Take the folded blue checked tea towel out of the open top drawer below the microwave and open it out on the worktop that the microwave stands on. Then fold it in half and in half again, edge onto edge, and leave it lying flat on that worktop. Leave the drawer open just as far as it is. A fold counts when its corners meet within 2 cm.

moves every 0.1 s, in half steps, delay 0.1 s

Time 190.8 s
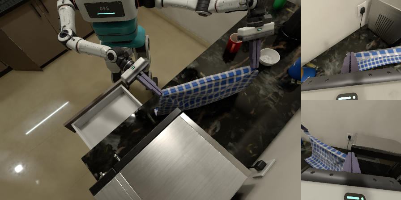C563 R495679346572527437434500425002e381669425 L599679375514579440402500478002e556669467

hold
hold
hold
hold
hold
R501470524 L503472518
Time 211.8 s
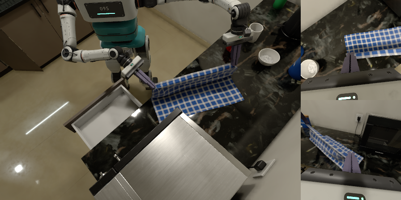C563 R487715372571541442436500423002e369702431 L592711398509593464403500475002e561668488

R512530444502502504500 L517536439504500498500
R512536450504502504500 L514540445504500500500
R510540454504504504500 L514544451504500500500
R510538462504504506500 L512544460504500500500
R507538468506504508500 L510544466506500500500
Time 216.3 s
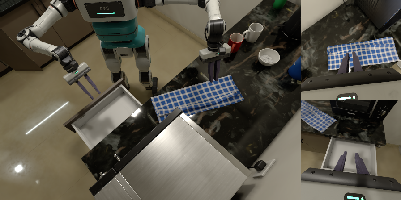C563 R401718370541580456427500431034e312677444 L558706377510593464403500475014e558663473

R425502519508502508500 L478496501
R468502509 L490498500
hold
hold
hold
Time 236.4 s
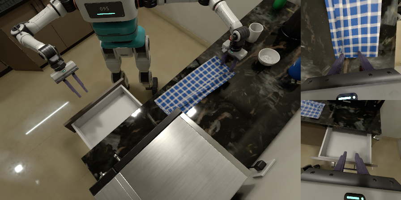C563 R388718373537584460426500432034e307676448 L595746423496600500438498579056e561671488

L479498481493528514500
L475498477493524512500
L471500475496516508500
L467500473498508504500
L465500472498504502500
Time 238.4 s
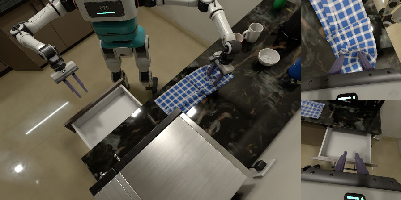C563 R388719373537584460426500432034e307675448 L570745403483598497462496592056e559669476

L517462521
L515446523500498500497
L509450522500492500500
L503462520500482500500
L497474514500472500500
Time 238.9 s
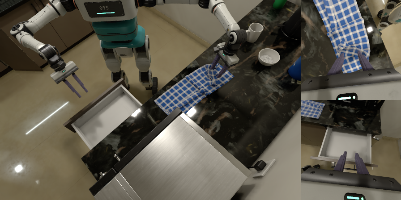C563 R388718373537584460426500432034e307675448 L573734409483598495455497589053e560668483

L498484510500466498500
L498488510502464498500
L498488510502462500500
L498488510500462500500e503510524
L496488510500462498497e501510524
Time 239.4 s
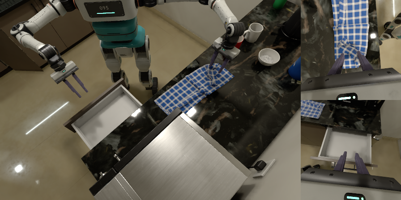C563 R388719373537584460427500432034e307675448 L573730412487599490427497568053e561669490

L495488512500462498500e501508522
L495488512500462500496e499506522
R500500500 L495490512500462500500e499506518
L495490512502464498500e497506518
L495488512502464498500e497506516
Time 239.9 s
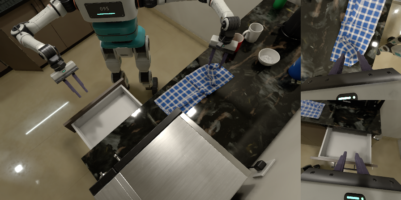C563 R388718373537584460426499432034e307676448 L571726415493599487407498538049e561671496

L497488512500462500497
L495490512500462500500
L495490514502462498500
L495488512500462498500
L495488512500462500500
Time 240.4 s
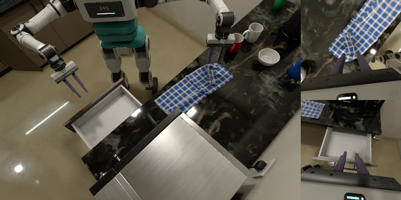C563 R388718373537584460427500432034e307675448 L570723418499599486400500502046e561672501

L497488514500462500500
L497490512502466500497
L498494506502482500500
hold
L500500500500500500500
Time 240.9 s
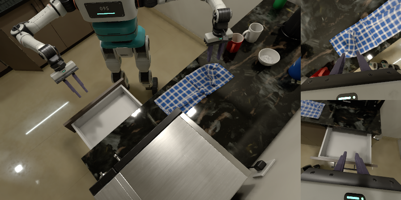C563 R388718373537584460426500432034e307675448 L570721421503599487402500479043e561672502

hold
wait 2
R548504500496500496500 L502506502500490500500
R596510500492500492500 L504510502500480500500
R616512503490500492500 L506512502498478500500
R612510503490500492500 L506512502498478500500e498510506
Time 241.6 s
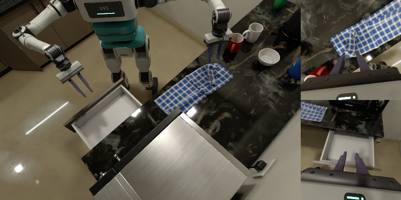C563 R402720373540581457426500432034e314678442 L570722421504599487405500469043e561673503

R610510503490500490500 L504510504500478498500
R612510501488500489500 L504510504500478498500
R612510501488500489500 L504512504500478500500
R610510503490500490500e574518467 L506512504498478500500
R608512501488500489500 L506512504498476500500
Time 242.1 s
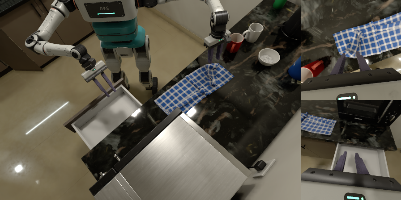C563 R433723373547573449426500432034e333684431 L571725422508599487414500449043e561674504

R608516501488500489500 L506514504500474500503
R608522501490502492500 L506516504500474500500
R606526499490504494503 L508516504498472500505
R604530499490504492500 L510518506498470498500
R602534497490504492504e590532504 L508520506500468498500
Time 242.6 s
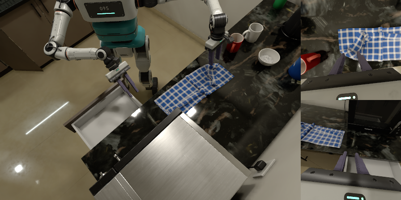C563 R463728374551564442425500434034e358693427 L574730423511599488430500429048e561673505

R600538496490504492500e594530510 L508522506500466500500
R594534496490504492500e587530518 L510520506498468500500
R556522498 L506512504498482498500
R516508499
L498498500500500500500
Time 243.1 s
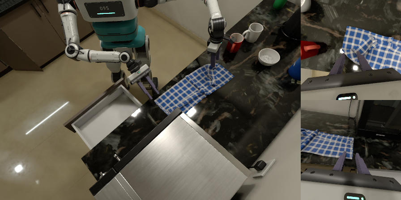C563 R485736373553556437423500436038e376698430 L575734425515598491449500414048e561673506

R496500498498500500500
R498500500
hold
hold
hold
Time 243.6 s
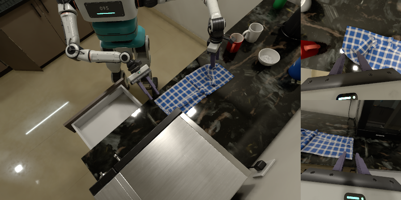C563 R485736373553556436423500436038e375699430 L575734425515598491449500414048e561673506

hold
R504516494 L500518496500500500494
R511532488 L500536494500500500488e500504494
R513536489 L502542494e500506494
R509532488 L502538494
R506522494 L500526496
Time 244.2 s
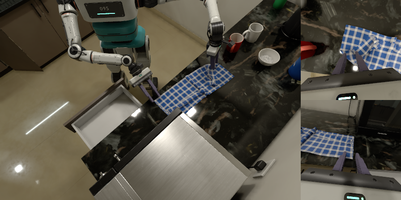C563 R487742371553556436423500436038e378702432 L576741423515598491449500414036e561674504

R502514498 L500514498
R500506498 L500506500
hold
hold
R498506498502502500462 L500502500502502500490
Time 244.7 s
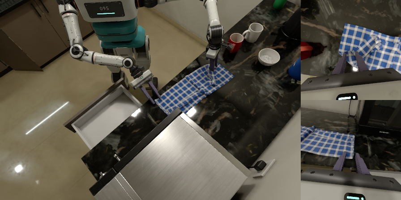C563 R488744370553555436423500436038e379702432 L575744423515598491449500414036e561674504

R498506498504504498500 L500500500502504500490
R498504500502502500500 L500500500500500500490
R498504500498498504500
L500500500500498500490
L500500498500498500490
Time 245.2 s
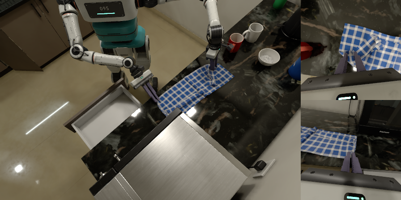C563 R488744370553555436423500436003e379702432 L575744423515598491449500414026e561673504

L500500498500500500490
hold
L500500500500500500492
L500500500500500500492
L500500500500500500492
hold
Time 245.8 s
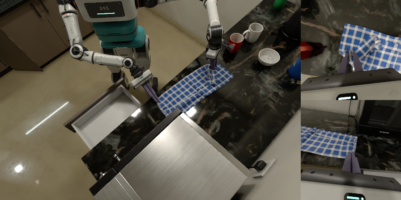C563 R488744370553555436423500436003e379702432 L575744423515598491449500414007e561673504

L500502500500500500495
hold
hold
L500500498
Re500482492
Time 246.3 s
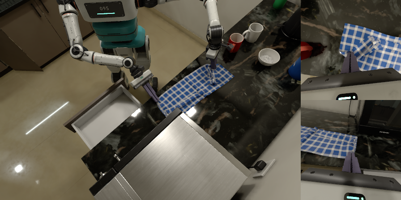C563 R488744370553555436423500436003e379702432 L575744423515598491449500414002e561673504

Re501468486
R498502496e501466486 L502496500498498500500
R500482490500498500500e499468488 L508478496494486504500
R503458484498494498500 L512458493490474508500
R505444482498492498500 L514450491490470508500
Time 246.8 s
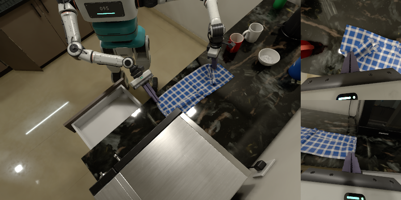C563 R488740368555554437424500434003e378694429 L577740422513598488458495409002e561673505

R505444482496494498500 L516448491488470507500
R507444480496494496500 L519448489488470507500
R507444482496492496500 L519448487488468505500e500506494
R509442478496492496500 L519446481488468505500e501506488
R511440474496494496500 L521444477488470507500
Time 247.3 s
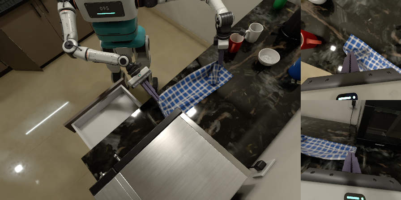C563 R490724363561551439429500429003e377686426 L582725419512597480488482403002e561674504

R513438473494496496500 L523442471490470508500
R515436471492496494500 L526440465490468506500
R518434465492496492500 L528436459490468504500
R520432461492496490500 L530434453490468504500
R522430461492498492500 L532434451490468506500
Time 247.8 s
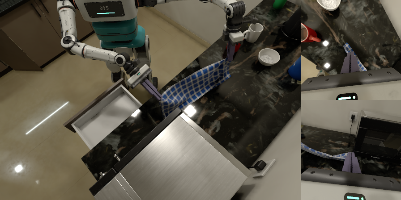C563 R495706354566543439432500427003e381678426 L589707408512596474518472406002e561669493

R520430461490498492500e528464503 L532434451490468504500
R520428463490496492500 L532434451490468504500
R518434465492496492500 L528438453490472504500
R511460476 L517462471494482502500
R504486492498500498500
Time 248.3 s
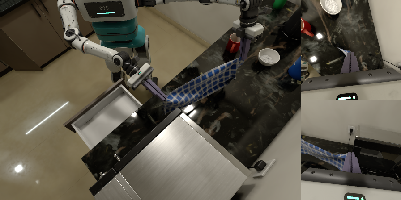C563 R499690345571535438434500425003e388670427 L596692397515594470542466416002e560662480

hold
hold
hold
hold
L502500502
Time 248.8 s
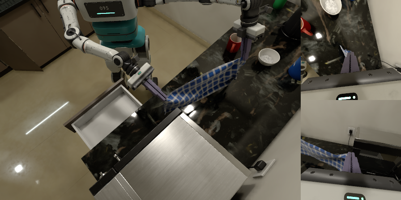C563 R500689345571534438434500425003e389669428 L597691397516594470543466417002e559661479

hold
L502500500
hold
hold
hold
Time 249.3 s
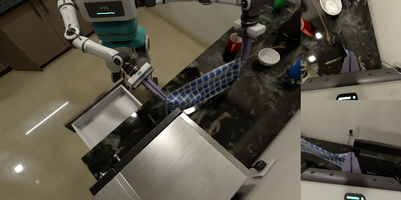C563 R500689345571534438434500425003e389670428 L597691397516594470543466417002e559661479

hold
hold
hold
hold
hold
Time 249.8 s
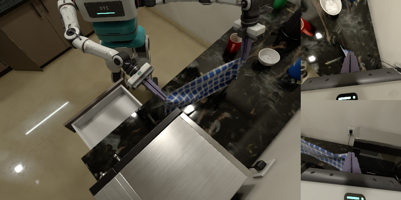C563 R499689345571534438434500425003e389670428 L597691397516594470543466417002e559661479

hold
hold
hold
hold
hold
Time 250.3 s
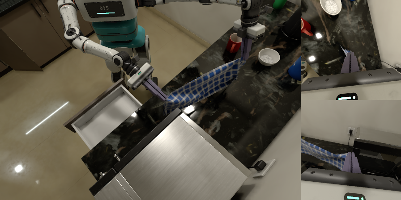C563 R499689345571534438434500425003e389670428 L597691397516594470543466417002e559661479

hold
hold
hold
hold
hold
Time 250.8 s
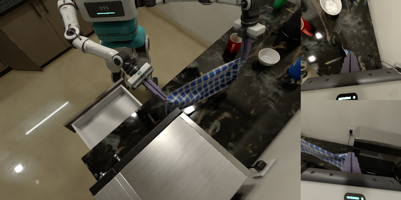C563 R500689345571534438434500425003e389670428 L597691397516594470543466417002e559661479

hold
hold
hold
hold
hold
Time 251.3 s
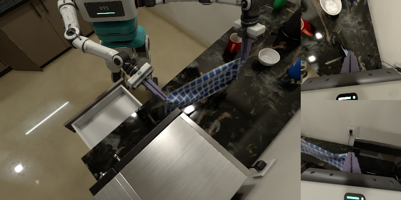C563 R500689345571534438434500425003e389670428 L597691397516594470543466417002e559661479

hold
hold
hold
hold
R496524510502500502500 L497522512
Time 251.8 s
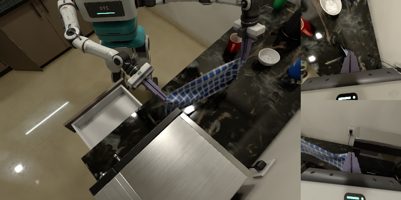C563 R500689345571534438434500425003e389670428 L597691397516594470543466417002e559661479

R489546522 L495544526498500498500
R485550529502500502500 L490550536494500498500
R480548537504500504500 L486546539494500498500
R476546543506502506500 L480544545494500498500
R476546545506502506500 L478544547492500498500e497544578
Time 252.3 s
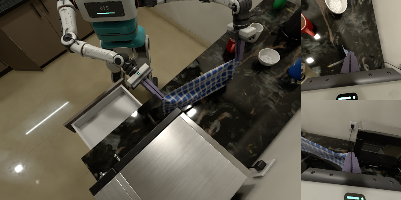C563 R495702354569538438433500426003e380677426 L594704406519592466542461418002e561670496

R476548547506502506500 L478548549490500498500e492546582
R476552547506504506500 L476550547490500496500
R476556547506504506500 L474552549490500496500
R474558549506504506500e476530503 L474554549488502495500
R474560549506504506500e478526503 L476558551488502495500
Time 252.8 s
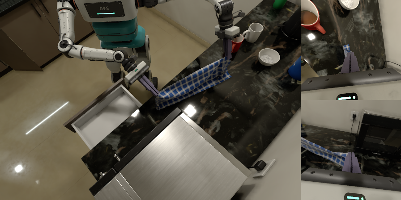C563 R488717367564545438431500428003e371686426 L587718420523587456540450423002e557681520

R476560549506504506500 L476558551488500495500
R474560549506504506500 L474558549488500493500e450540582
R474560549506504506500 L474558549488500493500e445538576
R474560549508504506500 L474556549486500493500e437536573
R476558547508506506500 L476554549486500495500e435520571
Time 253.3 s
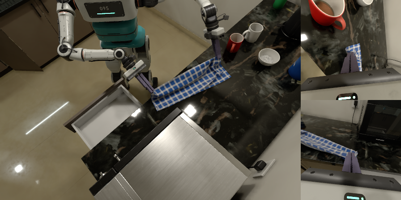C563 R481733381559552438428500431003e366695428 L580734434529579446537439430002e542692542

R480546537506504504500 L480542539492500496500e453492556
R487534527 L485532529496502498500e472474539
R489528522502500504500 L489528524496500498500e481468529
R489522522502500504500e496498500 L491524522496500498500e485464525
R491514514e496492496 L493514514e491474516
